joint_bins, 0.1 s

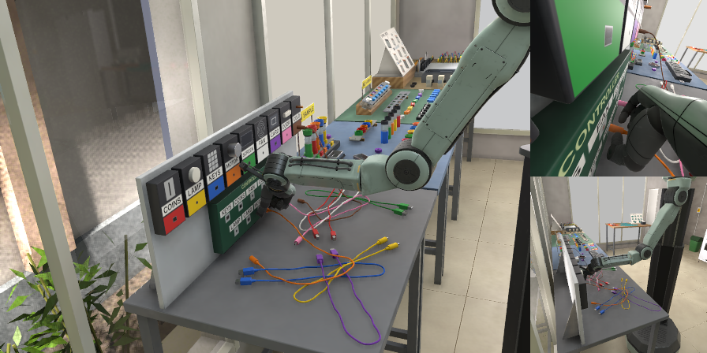R joints 45 24 65 -41 -69 109, 452 -556 897, 31 -33 -89, -73 -69 0, 11, tips 22 35 129, 24 77 130, 8 53 87, -13 49 78. Torso joints 781. Base. Camera 831 767 1550, -26 -89 -36, -95 31 -8

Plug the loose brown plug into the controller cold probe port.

128 127 131 128 127 127 23 128 128 128 128 128 128 128 128 129 128 128 129 128 128 128 128
